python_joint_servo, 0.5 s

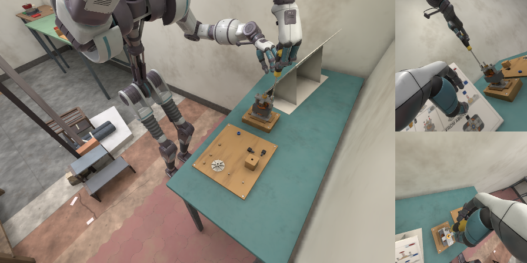R joints 142 0 -116 96 107 -81 137, 603 187 1148, -17 20 -97, 59 -76 -26, 27, tips 21 34 153, 34 82 154, 8 81 155. L joints -15 40 29 126 95 -37 -48, 498 394 958, 53 -31 -79, -67 41 -61, 41, tips 21 -28 153, 30 -89 155, 6 -89 154. Torso joints 507. Base. Camera 802 -479 1524, -48 45 -76, 78 62 -12
right.servo_j([2.477, 0.003, -2.023, 1.680, 1.876, -1.412, 2.399])
right.gripper.move(0.027)
right.move_thumb(0.021, 0.034, 0.153)
right.move_index(0.034, 0.082, 0.154)
right.move_middle(0.008, 0.081, 0.155)
left.servo_j([-0.258, 0.696, 0.513, 2.192, 1.661, -0.651, -0.840])
left.gripper.move(0.041)
left.move_thumb(0.021, -0.028, 0.153)
left.move_index(0.030, -0.089, 0.155)
left.move_middle(0.006, -0.089, 0.154)
torso.move(0.507)
base.move(0.000, 0.000, 0.000)

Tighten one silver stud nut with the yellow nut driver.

right.servo_j([2.476, 0.004, -2.022, 1.680, 1.877, -1.411, 2.397])
right.gripper.move(0.040)
right.move_thumb(0.021, 0.026, 0.153)
right.move_index(0.034, 0.089, 0.154)
right.move_middle(0.008, 0.089, 0.155)
left.servo_j([-0.258, 0.695, 0.513, 2.192, 1.662, -0.651, -0.841])
left.move_thumb(0.022, -0.027, 0.153)
left.move_index(0.030, -0.088, 0.154)
left.move_middle(0.005, -0.089, 0.154)
